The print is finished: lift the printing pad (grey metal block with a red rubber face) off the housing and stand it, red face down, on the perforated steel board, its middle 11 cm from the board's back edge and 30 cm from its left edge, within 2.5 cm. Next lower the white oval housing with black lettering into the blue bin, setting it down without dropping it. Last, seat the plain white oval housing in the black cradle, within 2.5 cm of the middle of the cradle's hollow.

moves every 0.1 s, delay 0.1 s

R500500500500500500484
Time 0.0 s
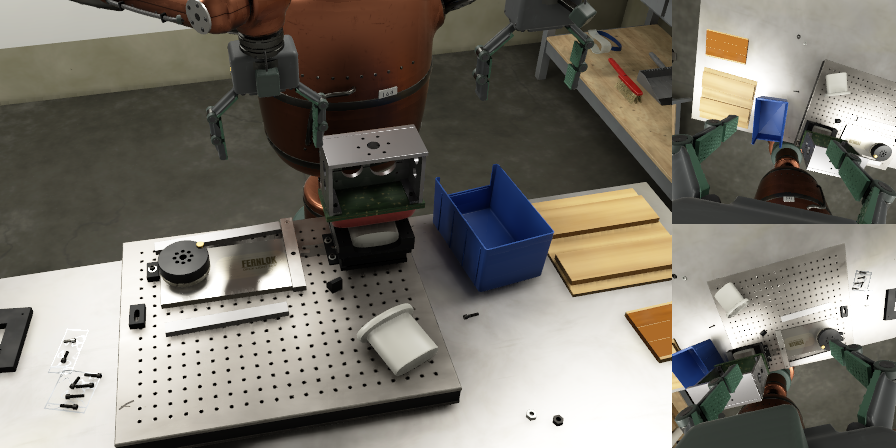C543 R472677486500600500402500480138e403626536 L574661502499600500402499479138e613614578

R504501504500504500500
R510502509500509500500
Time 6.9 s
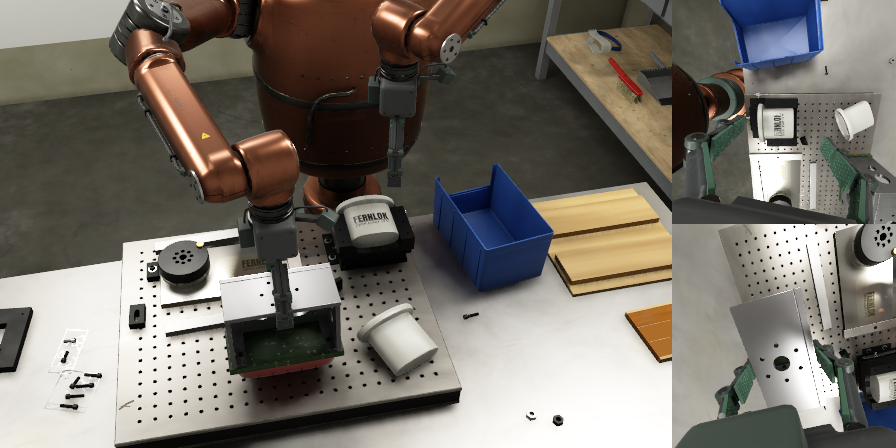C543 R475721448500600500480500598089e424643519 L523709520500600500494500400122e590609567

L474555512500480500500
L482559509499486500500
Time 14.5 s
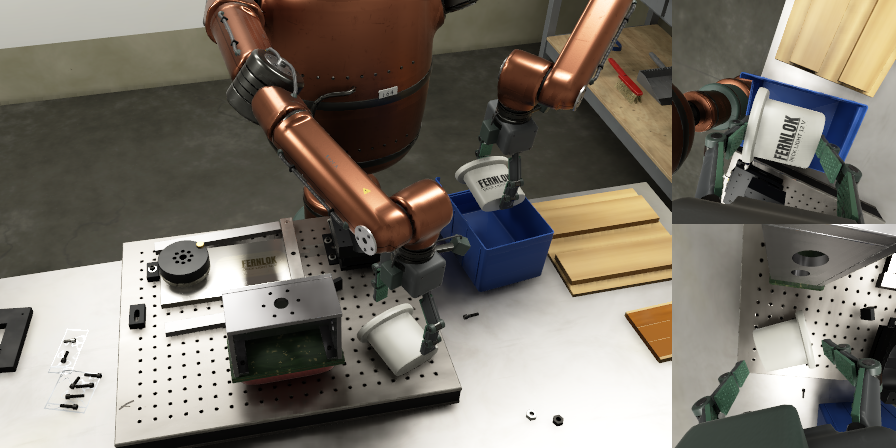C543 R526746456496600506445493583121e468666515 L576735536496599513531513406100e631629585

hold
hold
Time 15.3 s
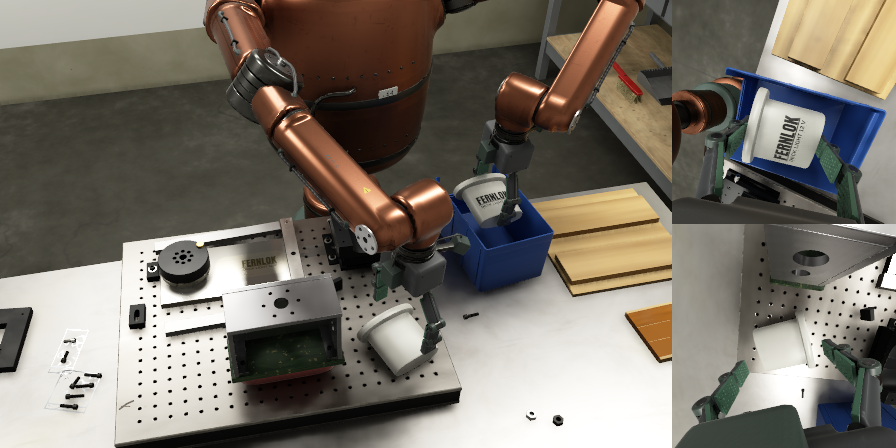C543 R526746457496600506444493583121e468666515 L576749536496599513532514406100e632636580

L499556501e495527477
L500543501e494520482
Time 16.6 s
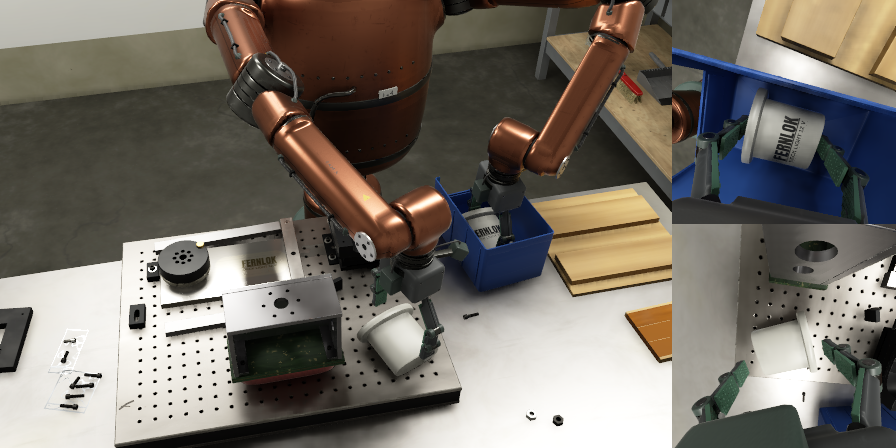C543 R526751457496600506444493583121e468669515 L576769536496599513532514406114e630647570

R499522502500500500464 L502440493
R499513501 L503431491e505468526
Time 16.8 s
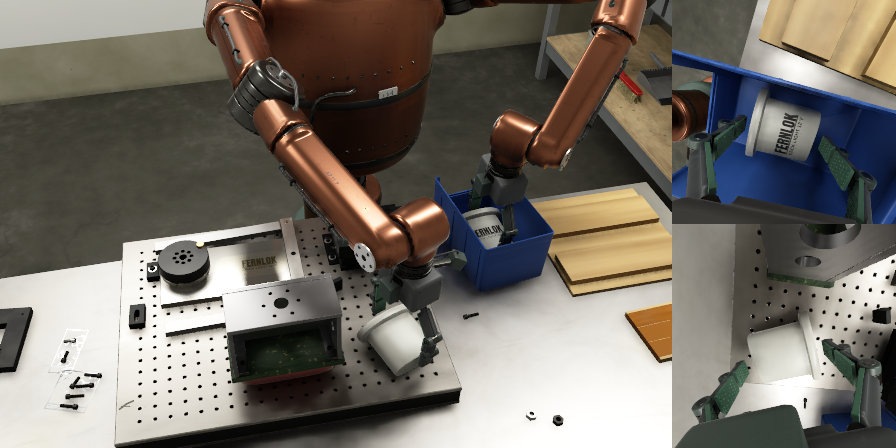C543 R525756457496600506444493583121e469672515 L577763535496599513532514406119e630644573

L504427492500500500500e503467527
L510427494499500499500
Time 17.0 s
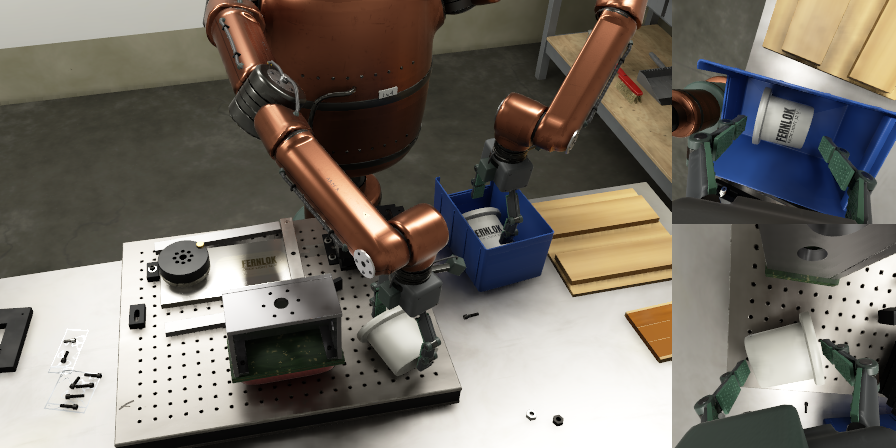C543 R525759457496600506444493583115e469674515 L577753534496599512532513406119e632640577

L518428497497500498500
L530433502494500497500
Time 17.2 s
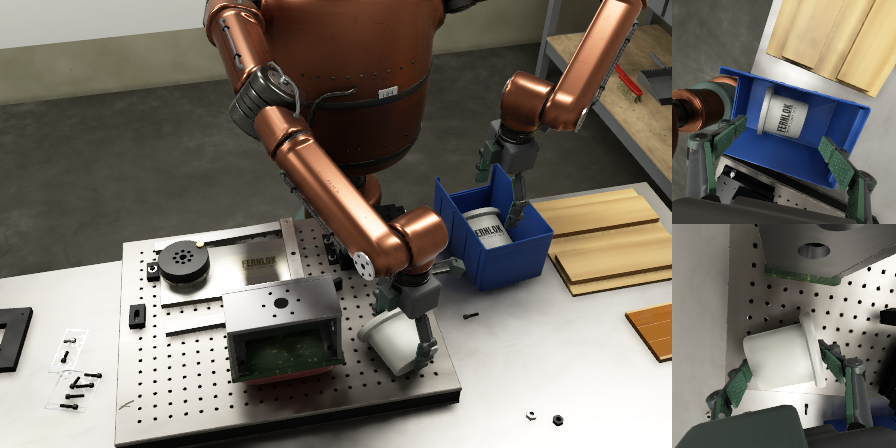C543 R525759457496600506444493583102e469674515 L578741532496599512532513406119e632634582

L538439506492500497500
L537451507492500497500
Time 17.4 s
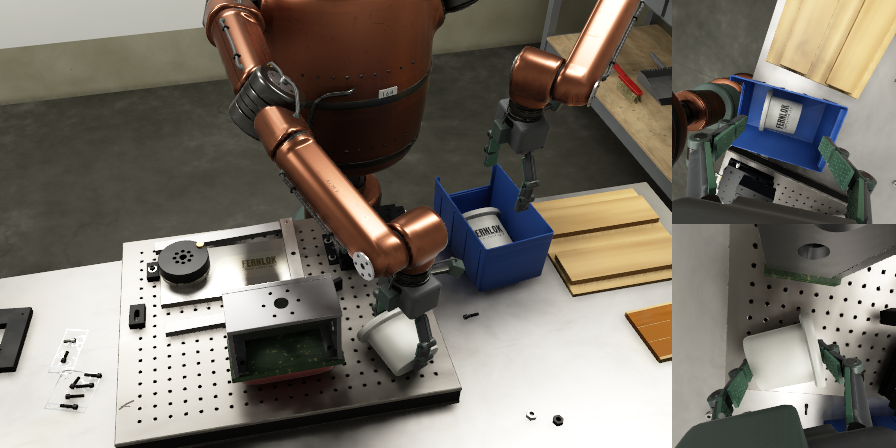C543 R525759457496600506444493583101e469674515 L582730532497600509532510406119e635631589

L531463507493500497500e513493542
L519477504
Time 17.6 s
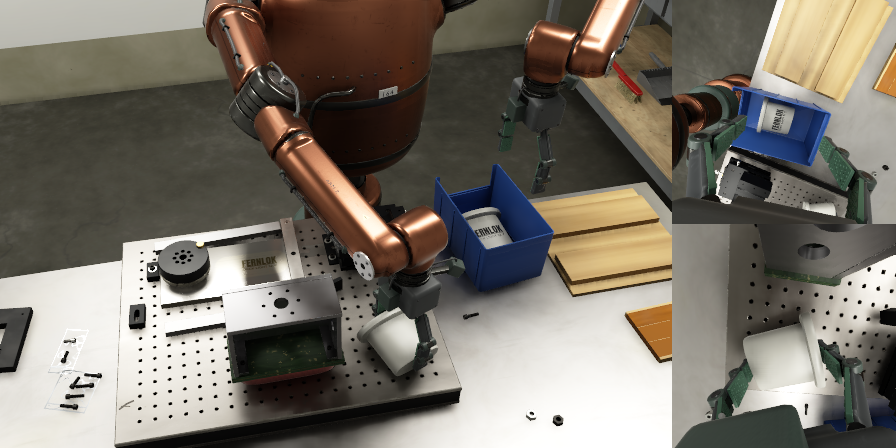C543 R525759457496600506444493583101e469674515 L588721533498600504532504406119e638629598

R500500500
hold
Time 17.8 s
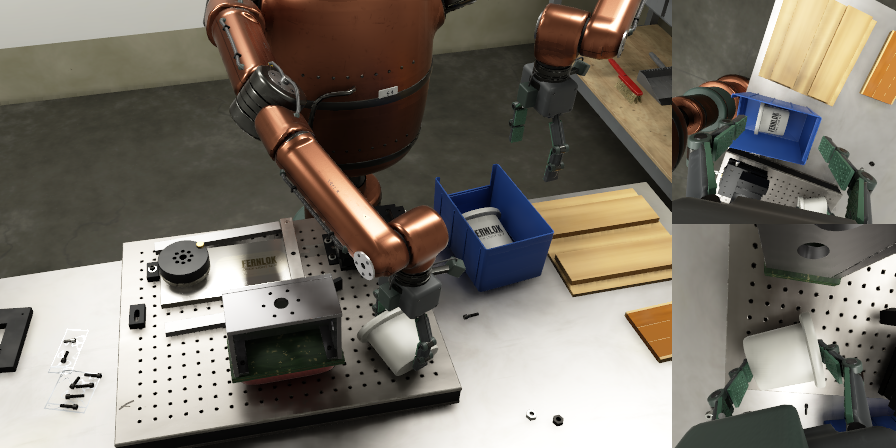C543 R525759457496600506444493583101e469674515 L593716534499600500532500405119e640628604

hold
hold
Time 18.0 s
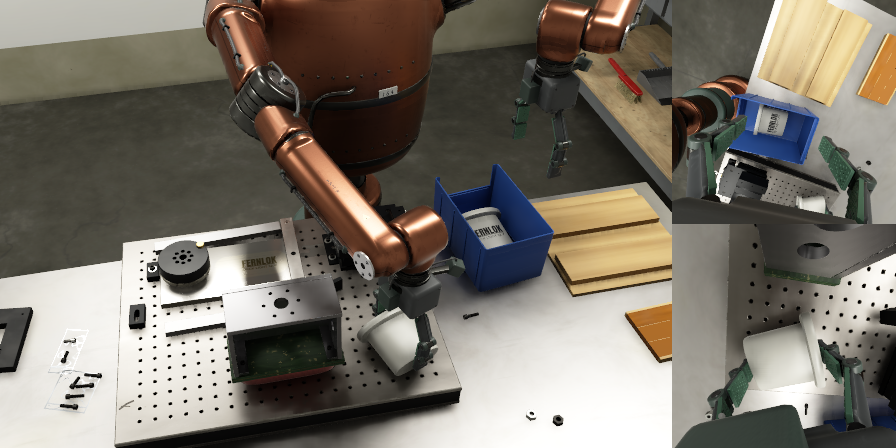C543 R525759457496600506444493583101e469674515 L593715534500600500532500405119e640628604

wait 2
R500490500
R500478500
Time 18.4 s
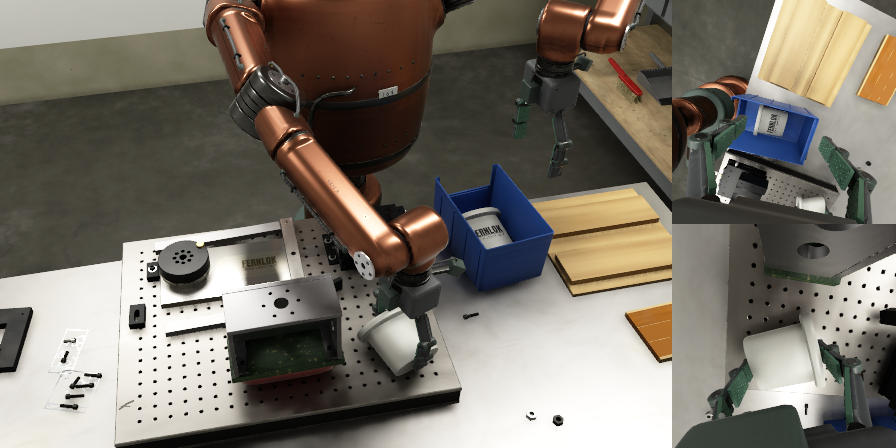C543 R525759457496600506444493583101e469674515 L593715534500600500532500405119e640628604

R500458500
R500445505500501500500
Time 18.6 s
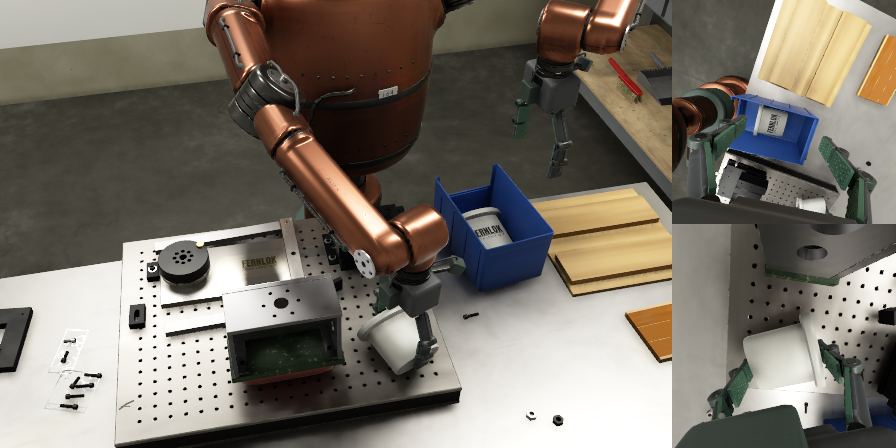C543 R525757457496600506444493583101e468673514 L593715534500600500533500405119e640628604

R498439517499503499500e478447501
R494443532499506499500
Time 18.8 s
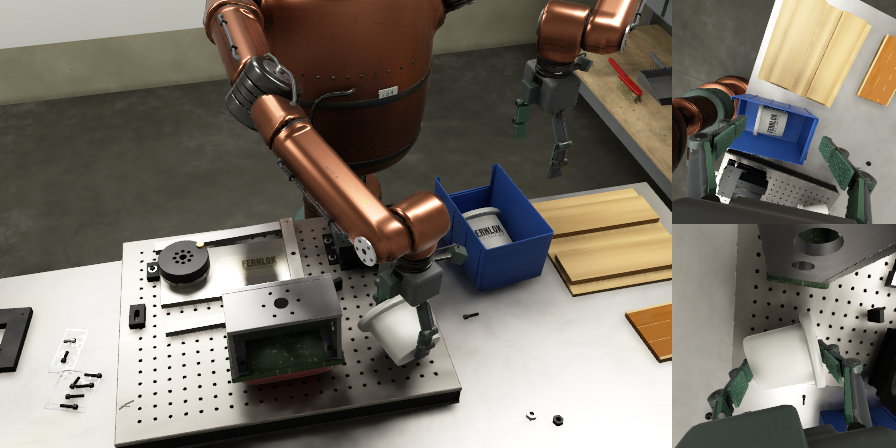C543 R526750457496600505444493583101e467668514 L593715534500600500532500405119e640628604

R490458549498509499500
R487473563498511498500
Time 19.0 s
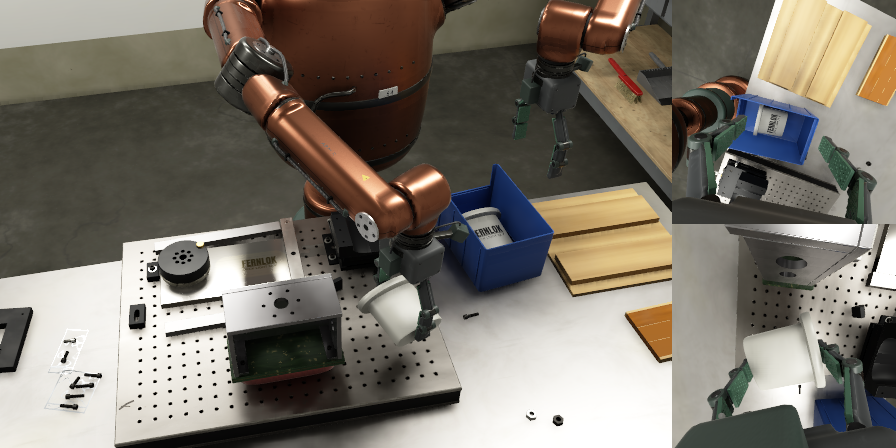C543 R525740461497600504447495584101e463658515 L593715534500600500532500405119e640628604

R486485571498512498500
R486492575498513498500e458456513
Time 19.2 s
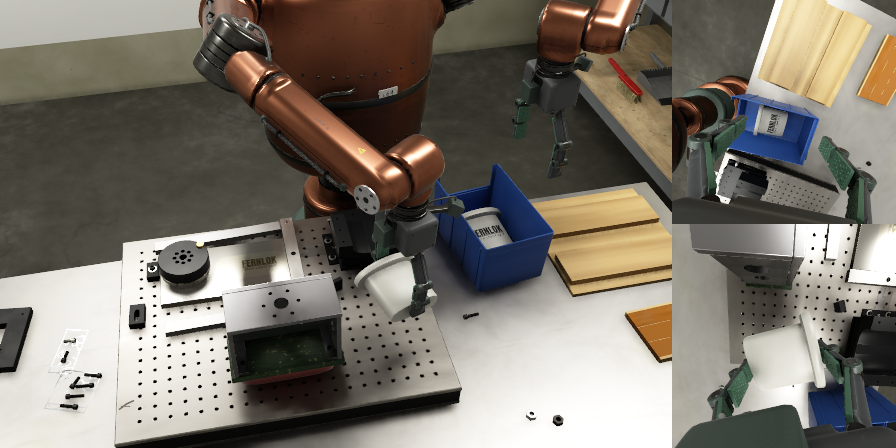C543 R524735470498600502451497587101e455648516 L593715534500600500532500405119e640628604

R486495576498513498500
R486497576498513498500
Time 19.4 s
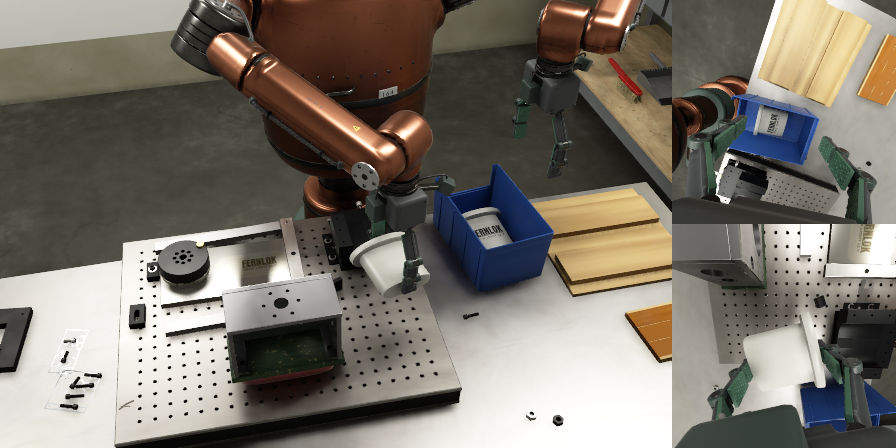C543 R522733481499600500457500591101e447641517 L593715534500600500532500405119e640628604

R486497576498513498500
R485498575498513499500e485466518
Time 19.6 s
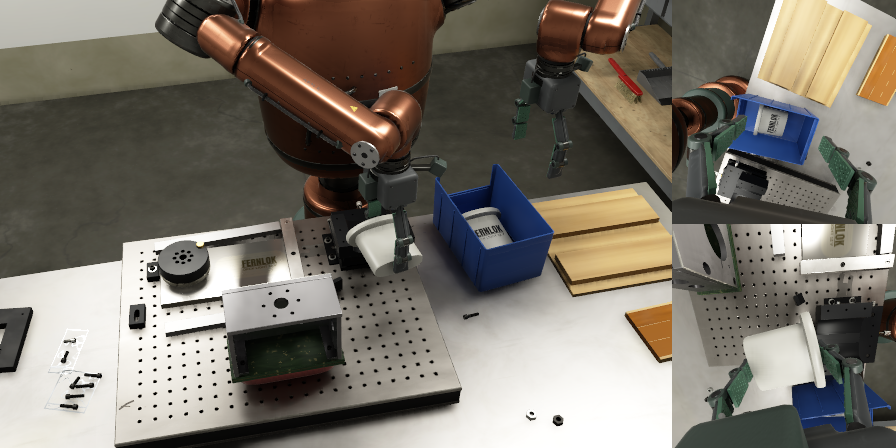C543 R520733493500600498464502593101e442635520 L593715534500600500532500405119e640628604

R486500573498513499500
R487504567498512500500
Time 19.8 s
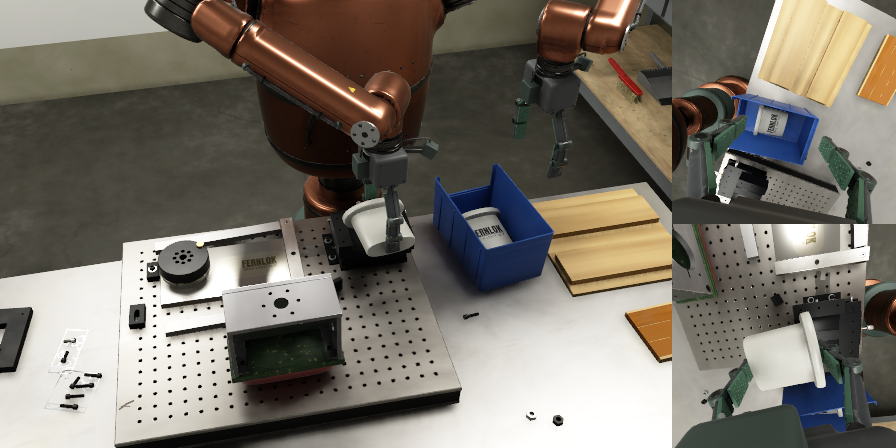C543 R517732505501600496471504596101e439629523 L593715534500600500532500405119e640628604

R490512550498509500500
R493518531
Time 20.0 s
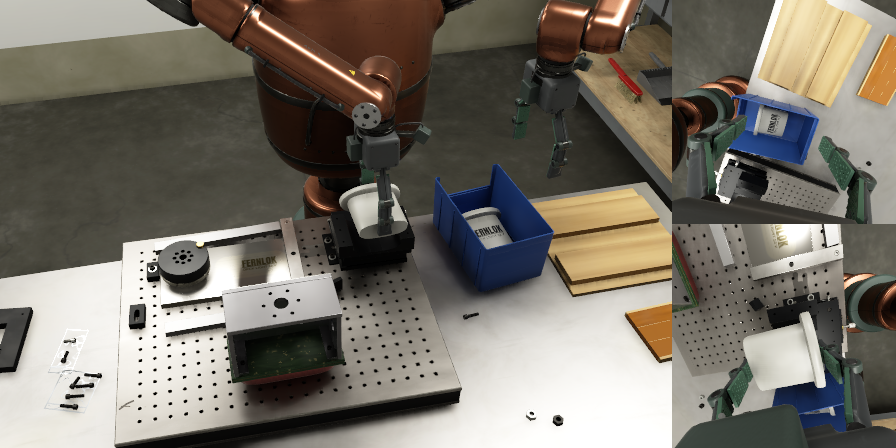C543 R516732516502600494478506597101e439624526 L593715534500600500532500405119e640628604

R497516514 L500500500
hold
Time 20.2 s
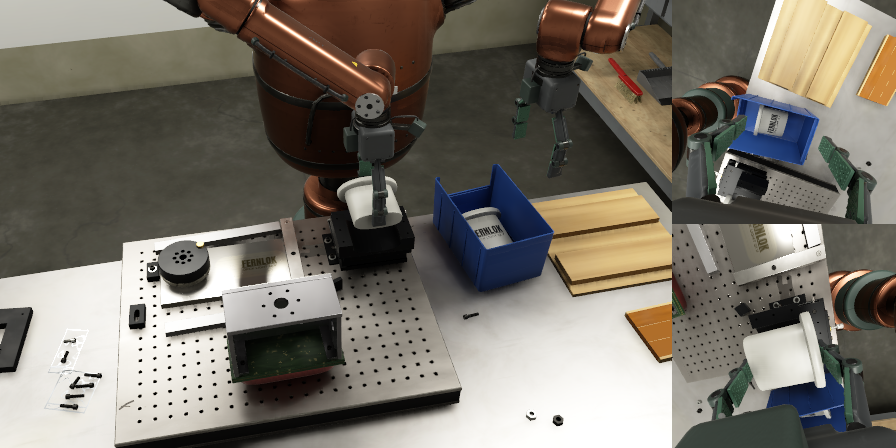C543 R514735522501600493481507598101e440623527 L593715535500600500532500405119e640628604

hold
hold
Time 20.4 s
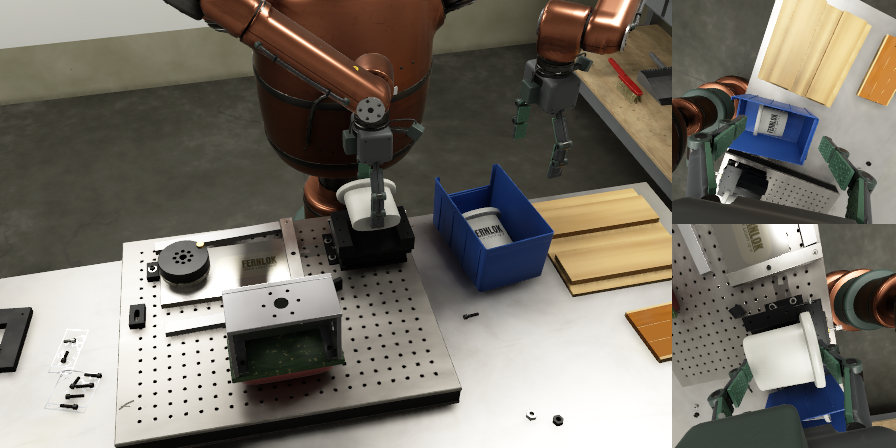C543 R514737523501600493482507598101e441623526 L593715534500600500532500405119e640628604

hold
hold
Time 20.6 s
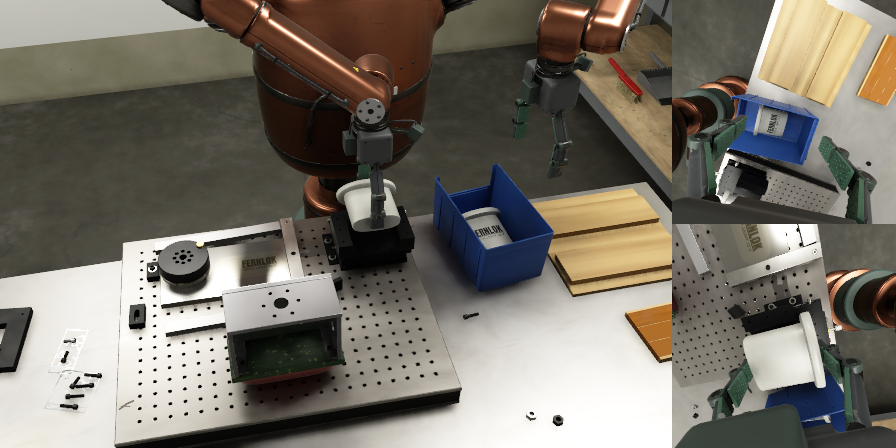C543 R514737523501600493482507598101e441624526 L593715534500600500532500405119e640628604

R499510501
R499519501
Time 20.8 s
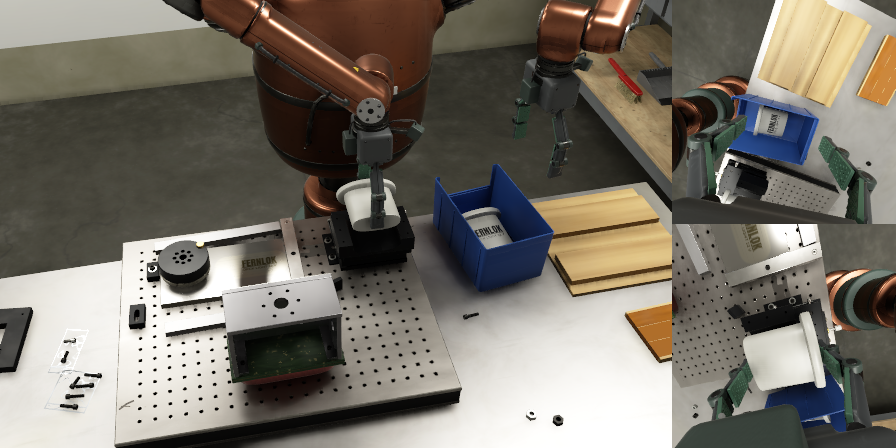C543 R514738523501600493482507598101e441624526 L593715534500600500532500405119e640628604

R499526501e511510494
R499525500
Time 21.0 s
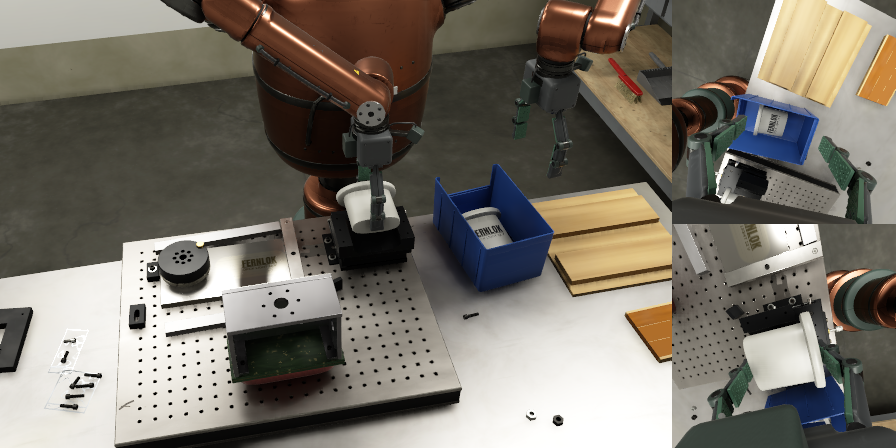C543 R514740524501600493482507598101e442625525 L593715534500600500532500405119e640628604

R500521500
R499516500
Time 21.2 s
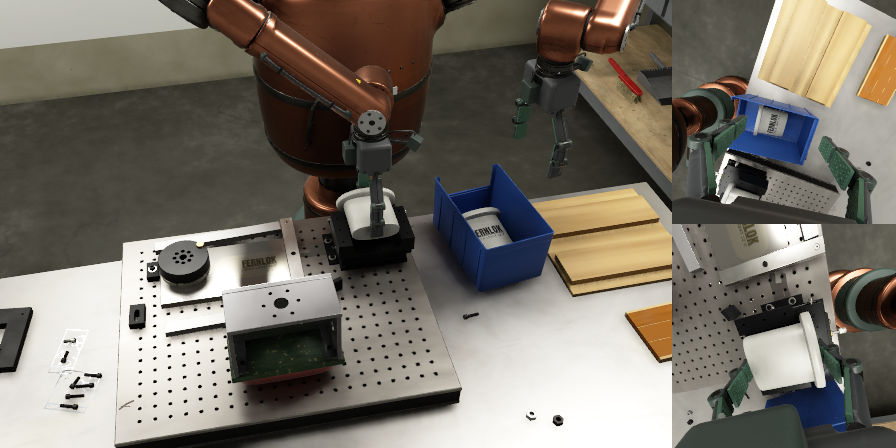C543 R514744524501600493482507598101e443626524 L593715534500600500532500405119e640628604

R500509500
hold
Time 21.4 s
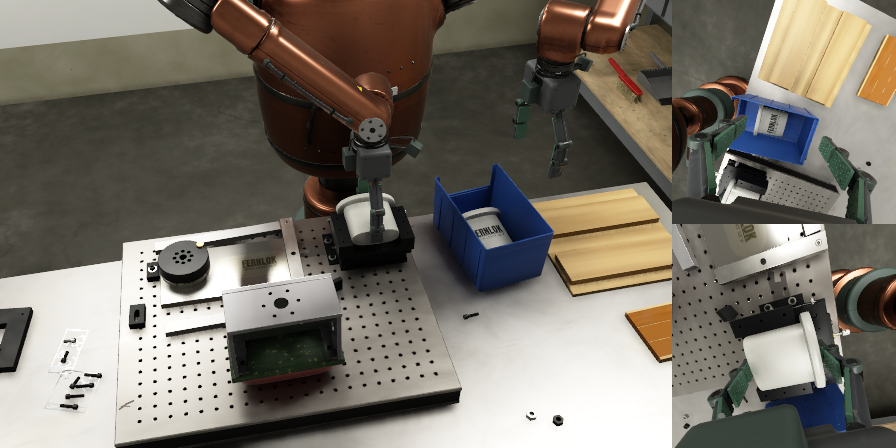C543 R514747524501600493482507598101e445628524 L593715534500600500532500405119e640628604

hold
hold
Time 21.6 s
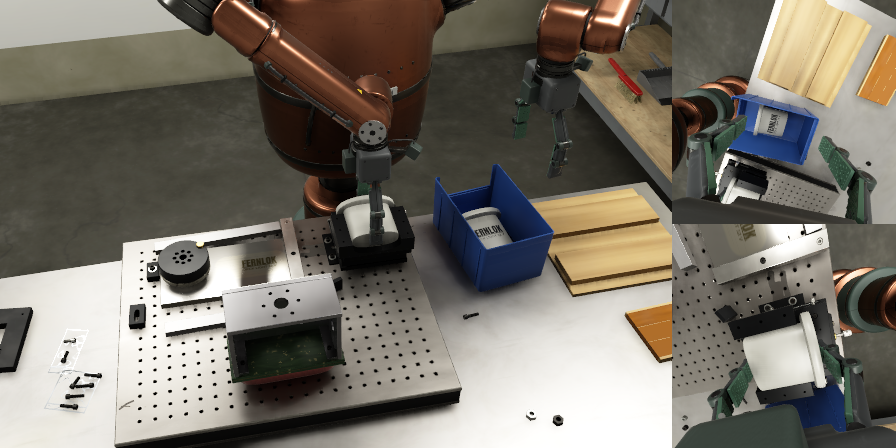C543 R514748523501600493482507598101e445628523 L593715534500600500532500405119e640628604

R500501501500500500519
R500499501
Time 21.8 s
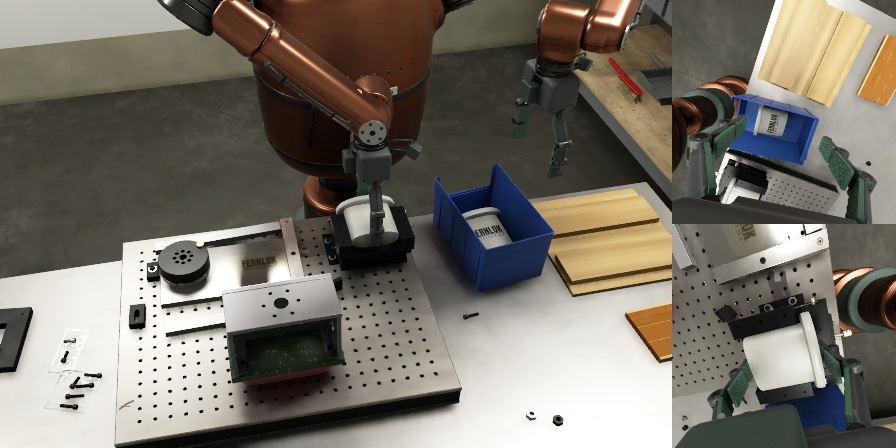C543 R514748523501600494482507598101e445628523 L593715534500600500532500405119e640628604

R499488501
R499474502
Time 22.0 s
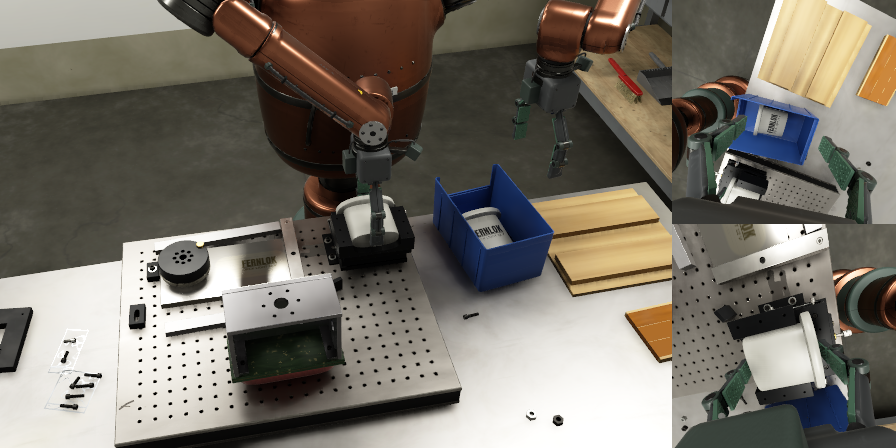C543 R514748524501600494482506598113e445629523 L593715534500600500532500405119e640628604

R497455502
R494442502e473472518
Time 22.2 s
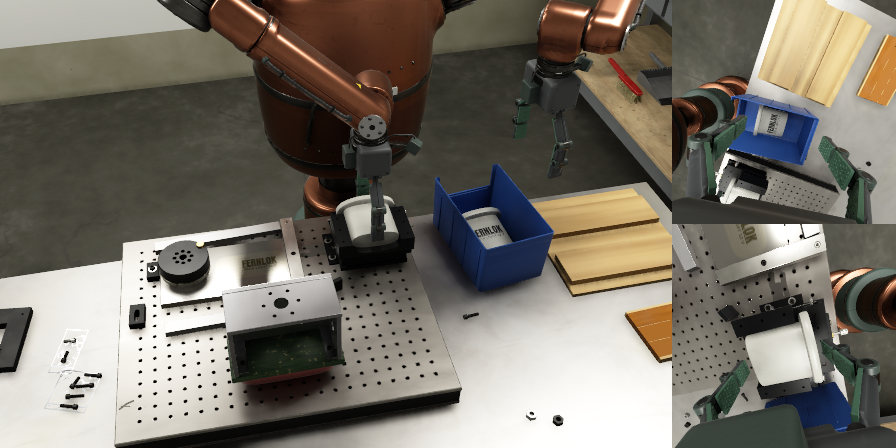C543 R514744524501600493482507598120e444627524 L593715534500600500532500405119e640628604

R483438496e462472521
R473441490500500500500
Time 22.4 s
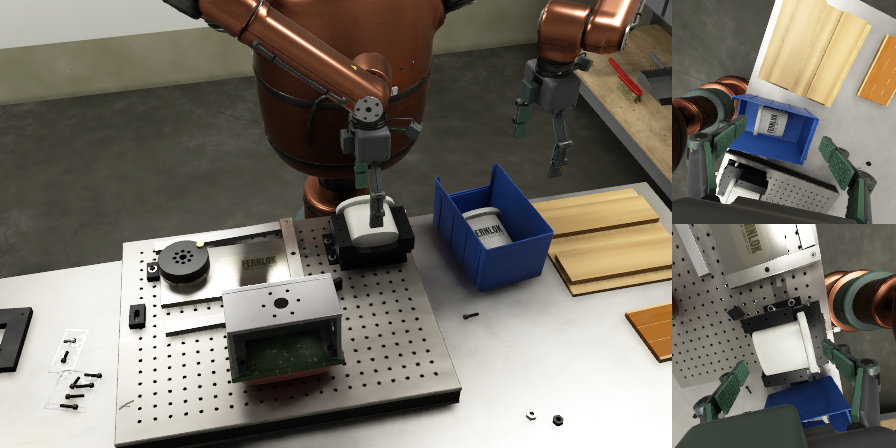C543 R513734524501600493482507598120e440623527 L593715534500600500532500405119e640628604

R468454487
R470467487
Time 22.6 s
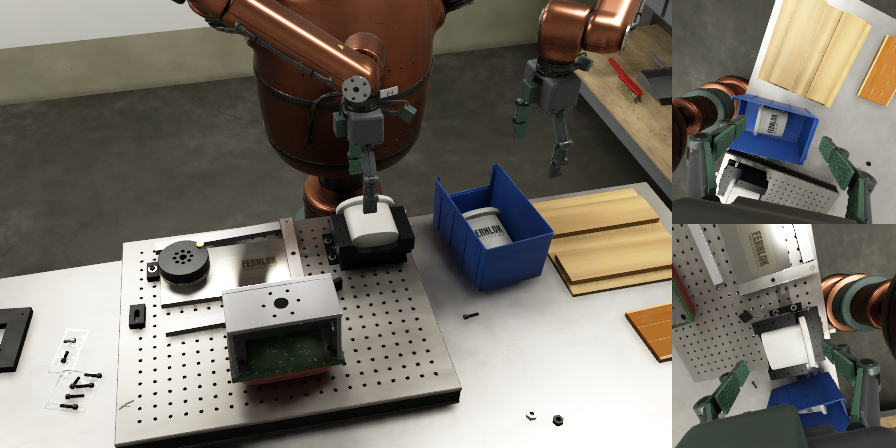C543 R508725522501600493482507598120e433619530 L594715534500600500532500405119e640628604

R480481491
R490491495
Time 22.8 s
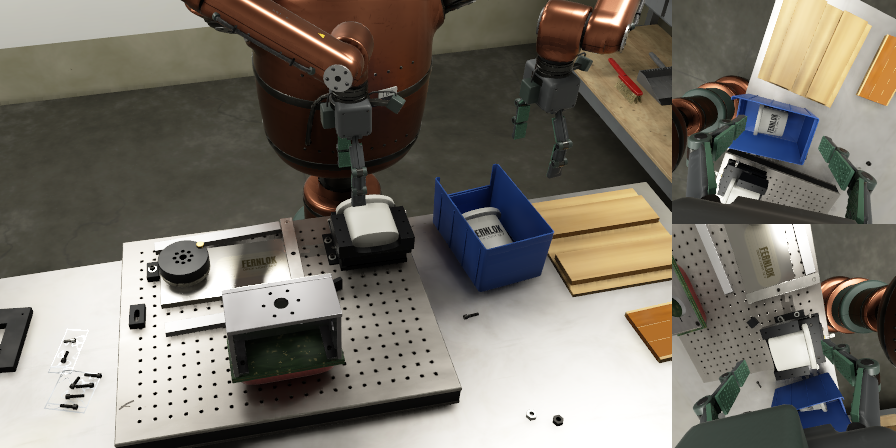C543 R504720520502600493482507598120e426617533 L593715534500600500532500405119e640628604

hold
hold
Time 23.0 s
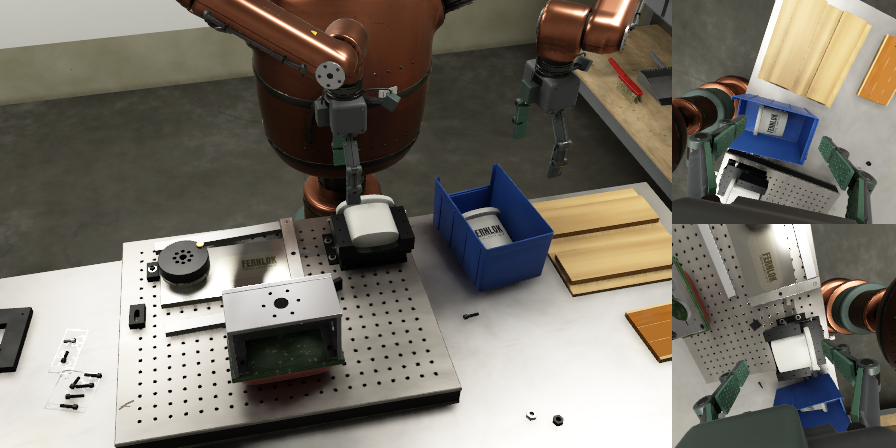C543 R502719520502600493482507598120e423617534 L593715534500600500533500405119e640628604

R499500500
hold
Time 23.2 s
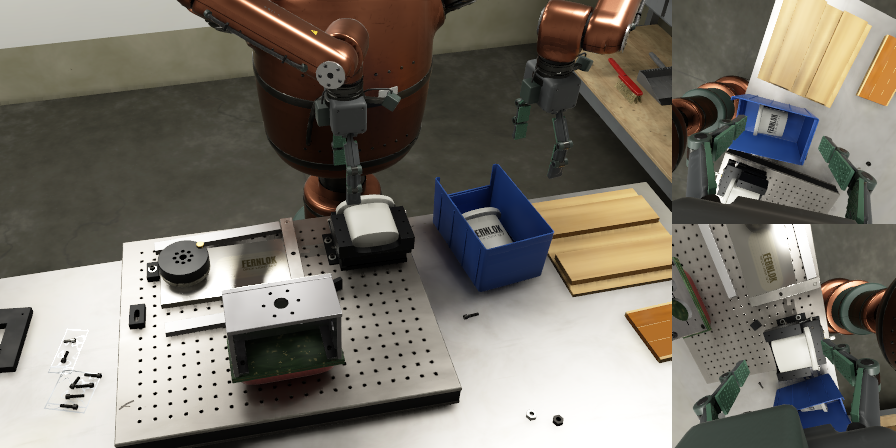C543 R502719519501600493482507598120e422617534 L593715534500600500532500405119e640628604

hold
hold
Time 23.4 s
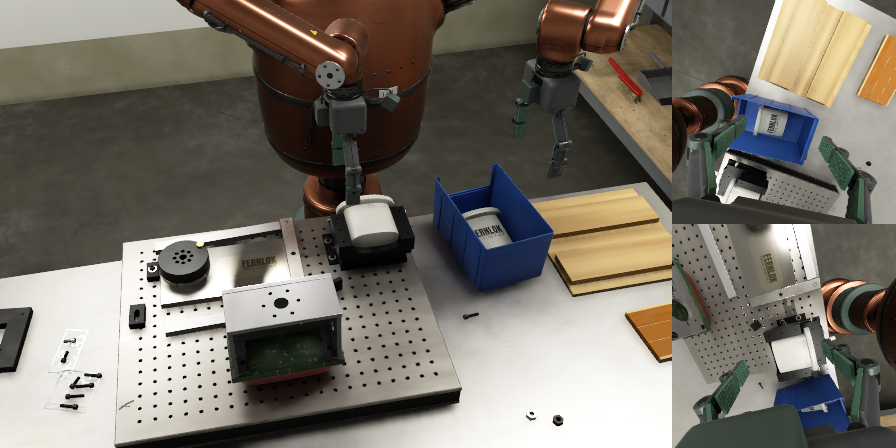C543 R502719519501600493482507598120e422617534 L593715534500600500532500405119e640628604

hold
hold
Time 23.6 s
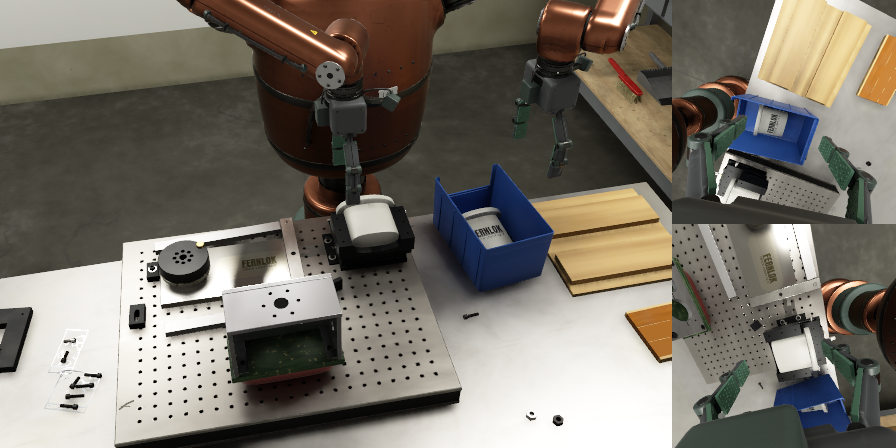C543 R502719519501600493482507598120e422617534 L593715534500600500532500405119e640628604

hold
hold
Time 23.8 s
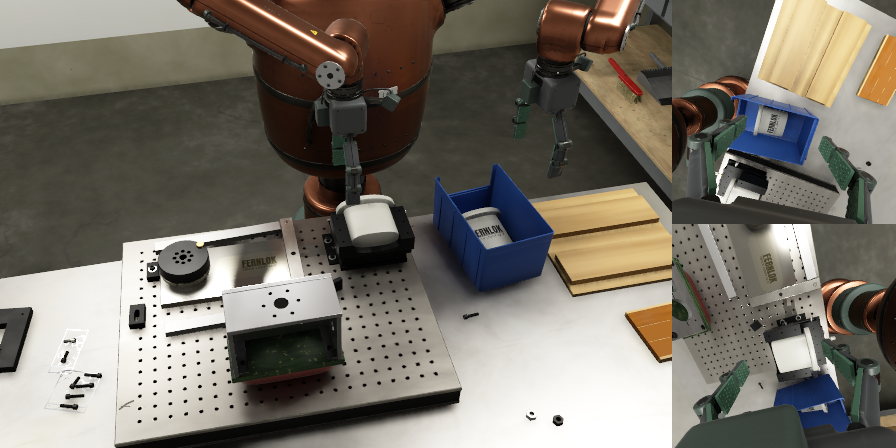C543 R502719519501600493482507598120e422617534 L593715534500600500532500405119e640628604

hold
hold
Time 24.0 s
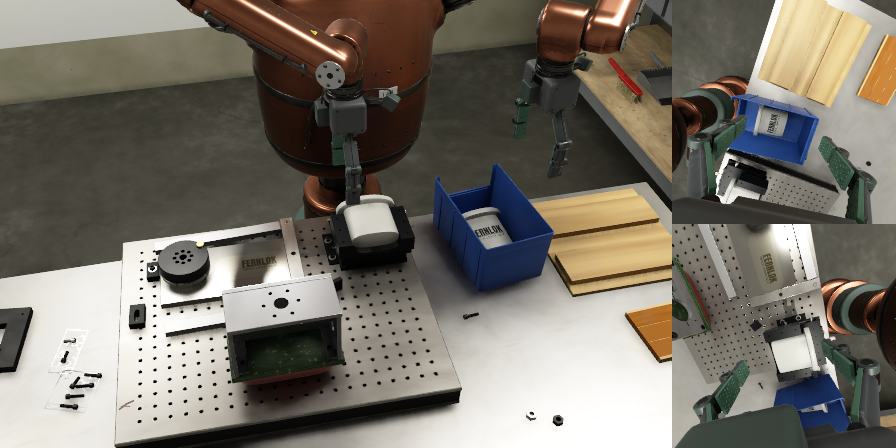C543 R502719519501600493482507598120e422617534 L593715534500600500532500405119e640628604

done
